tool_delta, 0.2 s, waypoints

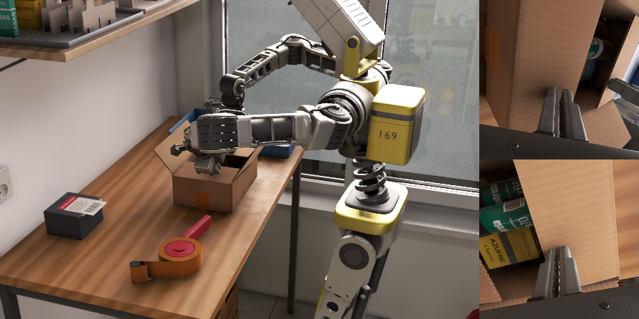R -24 751 1685, -1 100 0, 31 0 95, 4. L -69 751 1546, 20 77 61, 24 -64 73, 4. Base. Camera 873, 0 42 91, 100 0 0

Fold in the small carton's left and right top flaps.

R500499506500500500503 L500498507500500500503 B500500500
